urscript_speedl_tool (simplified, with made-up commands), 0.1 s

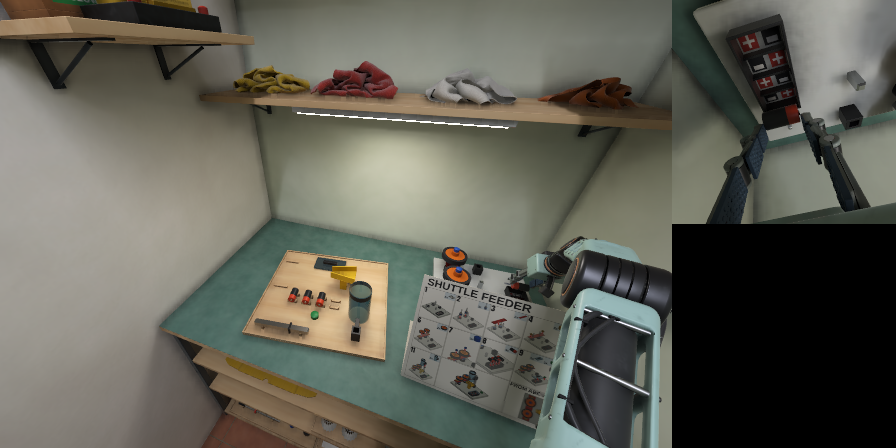R 656 649 600, 16 86 47, -95 0 32, 49. Base. Camera 756, 0 56 83, 100 0 0

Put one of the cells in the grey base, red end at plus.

speedl(in_tool([0.027, 0.014, 0.038, 0.00, 0.00, 0.00]), a=5)
rq_move(183)
set_base([0.000, 0.000, 0.00])
